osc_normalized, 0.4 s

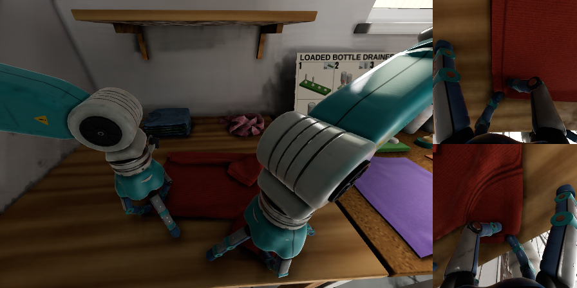R 241 -119 773, -1 1 -100, -100 0 1, 18, tips 0 -17 121, 94 0 110, 0 15 120, -95 0 110. L 366 86 772, 1 0 -100, 56 -83 1, 17, tips 0 16 121, 95 0 110, 0 -14 121, -91 0 113. Base. Head -11 37. Camera 162 -17 1077, 78 -16 -60, -20 -98 0

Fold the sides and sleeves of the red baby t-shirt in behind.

[0.022, -0.003, -0.001, 0.000, 0.000, 0.000, 0.94, 0.000, 0.016, -0.003, -0.037, 0.000, 0.028, 0.000, -0.017, -0.003, 0.038, 0.000, 0.027, 0.011, -0.014, -0.003, 0.000, 0.000, 0.000, 0.96, 0.000, -0.018, -0.005, -0.039, 0.000, 0.028, 0.000, 0.013, -0.004, 0.043, 0.000, 0.033, 0.000, 0.000, 0.000, 0.000, 0.000]
